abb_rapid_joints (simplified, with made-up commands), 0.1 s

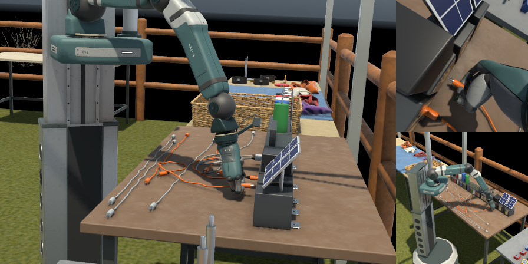R joints -28 78 71 17 69, 581 323 21, -28 48 -83, 73 -45 -51, 0, tips 18 36 105, 19 56 107, 7 45 63. Torso joints 840. Base. Camera 1934 -384 498, -90 38 -21, 38 93 4
MoveAbsJ [-28.4,78.4,70.8,16.7,68.6], v10, fine, tool0;
g_MoveTo 0.0;
Set_thumb [18.2,35.7,105.3];
Set_index [18.7,56.1,107.2];
Set_middle [6.7,45.1,62.9];
Set_torso [839.6];
Set_base [0.0,0.0,0.0];

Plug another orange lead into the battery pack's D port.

MoveAbsJ [-28.5,80.7,63.0,27.6,66.1], v500, fine, tool0;
Set_thumb [20.8,56.5,92.5];
Set_index [23.6,35.3,91.3];
Set_middle [6.7,45.2,63.0];
